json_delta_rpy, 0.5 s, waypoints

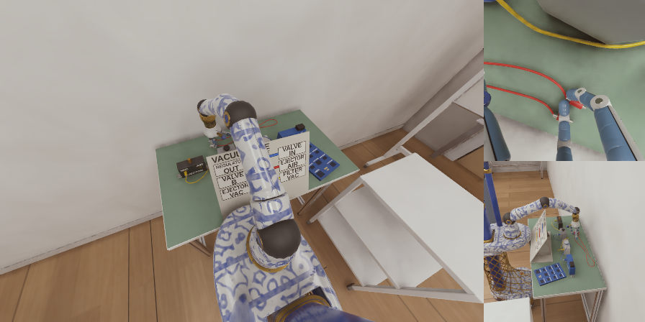R 654 23 16, 1 -8 -100, 9 99 -8, 79, tips 0 -117 122, 11 6 147, -11 6 147. Base. Head -22 54. Camera 8 124 718, 55 -22 -81, -37 -93 0

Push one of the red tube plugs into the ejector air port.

{"arm": {"position": {"x": 0.1, "y": 0.0, "z": -0.2}, "grip": 0.43, "thumb": {"thumb_x": 0.0, "thumb_y": 0.1, "thumb_z": 0.1}, "index": {"index_x": -8.7, "index_y": -2.9, "index_z": -3.2}, "middle": {"middle_x": 9.2, "middle_y": -2.8, "middle_z": -2.0}}}
